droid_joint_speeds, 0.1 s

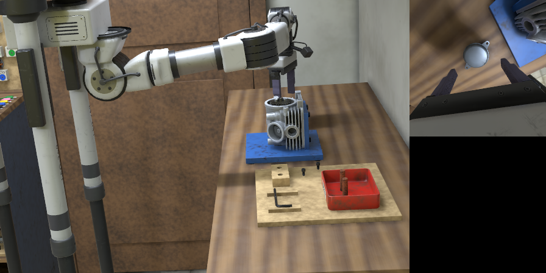R joints 1 96 -90 87 95 -91 108, 664 382 102, 1 -1 -100, -38 -92 0, 100. Torso joints 652. Base. Camera 628 -1573 657, -10 94 -32, 99 8 -8

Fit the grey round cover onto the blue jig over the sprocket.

[-0.03, -0.04, -0.12, -0.08, 0.05, 0.13, 0.08, 0.09, -0.022, 0.000, 0.000, 0.00]
